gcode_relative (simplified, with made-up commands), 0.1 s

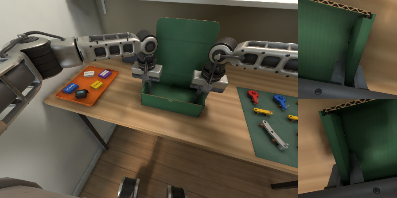R 471 -144 22, 1 0 -100, 12 99 0, 9. L 497 80 21, 1 -1 -100, 12 99 0, 9. Base. Head 9 49. Camera 116 12 391, 65 11 -75, 16 -99 0

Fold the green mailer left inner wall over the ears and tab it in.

T1 G91 G1 X0.4 Y2.3 Z6.5 A0.0 B0.2 C0.0 S26.3
T2 G91 G1 X-0.1 Y-2.1 Z9.9 A0.2 B0.0 C0.0 S25.5
